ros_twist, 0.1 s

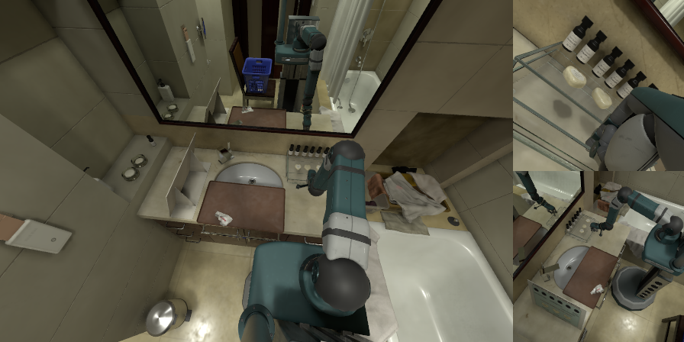R 637 -64 827, 27 -4 -96, 95 -13 27, 0, tips 21 44 80, 18 47 124, 6 44 74. Base. Head 8 55. Camera 12 183 1756, 57 8 -82, 14 -99 0

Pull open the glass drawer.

twist: {linear: {x: -0.052, y: 0.004, z: -0.009}, angular: {x: -0.05, y: 0.01, z: -0.01}}
gripper: {position: 0.000}
thumb: {thumb_x: 0.000, thumb_y: 0.000, thumb_z: 0.000}
index: {index_x: 0.000, index_y: 0.000, index_z: 0.000}
middle: {middle_x: 0.000, middle_y: 0.000, middle_z: 0.000}
cmd_vel: {linear: {x: 0.000, y: 0.000}, angular: {z: 0.00}}
head: {pan: 0.00, tilt: 0.00}
